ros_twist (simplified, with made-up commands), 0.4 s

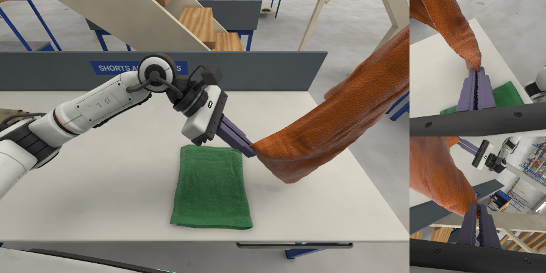R 449 -298 1378, 21 85 -48, -31 52 79, 7. L 397 -58 1043, -7 -75 -65, -99 15 -6, 3. Base. Head 9 49. Camera 147 12 1361, 65 10 -75, 15 -99 0

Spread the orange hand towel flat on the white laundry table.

right_twist: {linear: {x: 0.082, y: -0.125, z: -0.061}, angular: {x: 0.08, y: 0.32, z: -0.59}}
right_gripper: {position: 0.007}
left_twist: {linear: {x: 0.072, y: 0.019, z: 0.072}, angular: {x: 0.41, y: -0.17, z: 0.25}}
left_gripper: {position: 0.000}
cmd_vel: {linear: {x: 0.000, y: 0.000}, angular: {z: 0.000}}
head: {pan: 0.00, tilt: 0.00}
